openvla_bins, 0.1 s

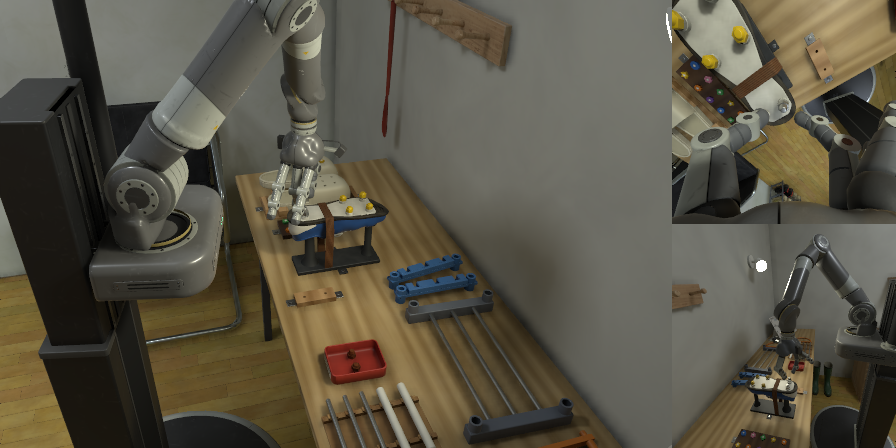R -77 -67 1412, -2 84 54, -34 50 -80, 34, tips 0 -33 176, 30 125 157, 0 25 178, -30 124 157. Base. Camera 937, 2 -84 -54

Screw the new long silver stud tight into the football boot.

128 129 129 128 125 126 42 128 128 128 128 128 128 128 128 128 128 128 128 128 128 128
